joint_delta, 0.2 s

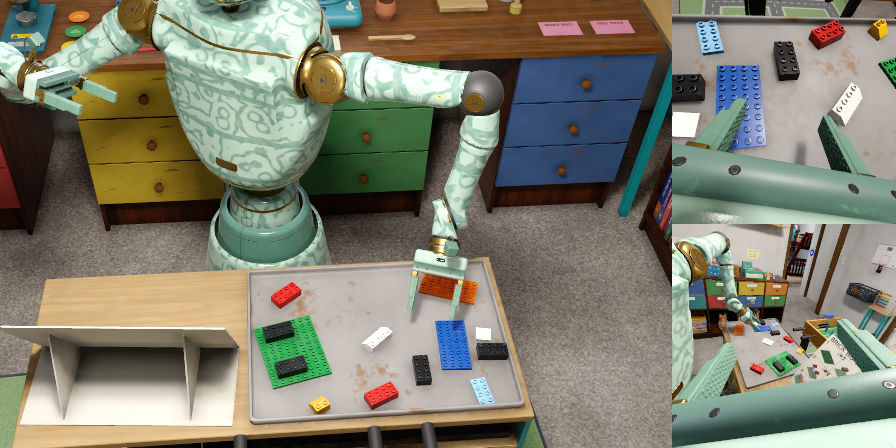R joints 56 42 -18 117 -78 80 -79, 416 -114 475, -7 99 -11, 91 11 39, 110. L joints 37 106 -106 112 -57 -46 -3, 253 575 71, 73 18 -66, 23 -97 -1, 80. Torso joints 282. Base. Camera 1378 903 1490, -63 -31 -71, -47 88 2

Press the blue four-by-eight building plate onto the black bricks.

L505492471480574463527500 B500500500
